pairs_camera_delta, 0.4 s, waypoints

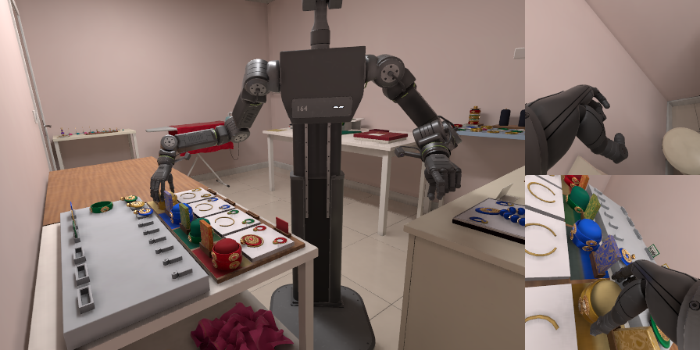R -369 77 1128, 7 96 26, -19 27 -94, 81, tips 12 -8 104, 17 84 106, 3 88 105, -10 86 102, -23 83 88. L 398 59 672, -6 99 -10, 28 11 95, 32, tips 13 -9 91, 13 -70 92, 6 -37 62, -8 -34 55, -18 -33 49. Base. Camera 378, -5 -96 -27

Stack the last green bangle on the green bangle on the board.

R: position x=-13 y=-67 z=-18 rotation rx=+0.4 ry=+5.1 rz=+1.5 thumb thumb_x=+0 thumb_y=-4 thumb_z=-1 index index_x=+1 index_y=+5 index_z=-2 middle middle_x=+0 middle_y=+2 middle_z=+0 ring ring_x=+0 ring_y=+4 ring_z=+0 little little_x=+0 little_y=+4 little_z=-3 | L: position x=+0 y=+0 z=+0 rotation rx=+0.4 ry=+0.2 rz=+0.1 grip=-1 thumb thumb_x=+0 thumb_y=+0 thumb_z=+1 index index_x=+0 index_y=+0 index_z=+0 middle middle_x=+0 middle_y=+0 middle_z=+0 ring ring_x=+0 ring_y=-1 ring_z=+0 little little_x=+0 little_y=+0 little_z=+0 | base forward=+0 left=+0 turn_left=+0.0
